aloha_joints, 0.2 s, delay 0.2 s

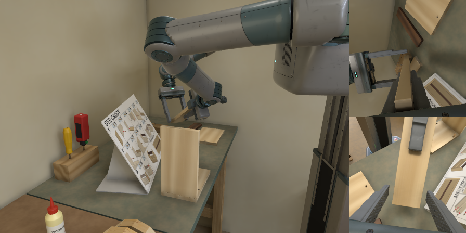R joints 73 67 -102 88 121 -70 -112, 470 -412 140, -28 50 -82, 88 48 0, 82. L joints 85 -16 -128 106 2 -55 -160, 428 -333 191, 39 -74 -54, -26 48 -84, 15. Torso joints 867. Base. Camera 395 825 538, 7 -95 -30, -100 -7 0
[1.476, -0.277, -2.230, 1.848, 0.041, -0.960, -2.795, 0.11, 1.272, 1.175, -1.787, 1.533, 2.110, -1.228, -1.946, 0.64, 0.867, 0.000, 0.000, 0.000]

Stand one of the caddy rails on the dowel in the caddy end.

[1.476, -0.277, -2.229, 1.848, 0.039, -0.962, -2.795, 0.00, 1.283, 1.182, -1.779, 1.524, 2.115, -1.251, -1.952, 0.64, 0.867, 0.000, 0.000, 0.000]
